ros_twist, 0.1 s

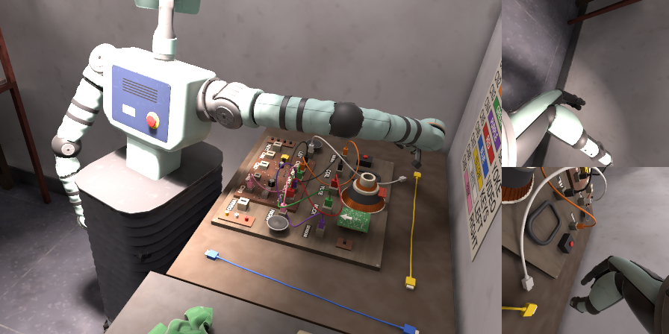R 471 -638 925, 66 -16 -74, 24 97 1, 15, tips 12 20 105, 13 59 106, 6 36 62. L 53 303 587, 94 1 34, -27 -61 74, 81, tips 13 10 103, 18 -89 104, 3 -90 105. Base. Camera -763 -847 1613, 69 45 -56, 57 -82 4

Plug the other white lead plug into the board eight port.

right_twist: {linear: {x: 0.008, y: -0.027, z: -0.160}, angular: {x: -0.05, y: -0.07, z: -0.10}}
right_gripper: {position: 0.015}
right_thumb: {thumb_x: 0.000, thumb_y: 0.000, thumb_z: 0.000}
right_index: {index_x: 0.000, index_y: 0.000, index_z: 0.000}
right_middle: {middle_x: 0.000, middle_y: 0.000, middle_z: 0.000}
left_twist: {linear: {x: 0.000, y: 0.000, z: 0.000}, angular: {x: 0.00, y: 0.00, z: 0.00}}
left_gripper: {position: 0.081}
left_thumb: {thumb_x: 0.000, thumb_y: 0.000, thumb_z: 0.000}
left_index: {index_x: 0.000, index_y: 0.000, index_z: 0.000}
left_middle: {middle_x: 0.000, middle_y: 0.000, middle_z: 0.000}
cmd_vel: {linear: {x: 0.000, y: 0.000}, angular: {z: 0.00}}
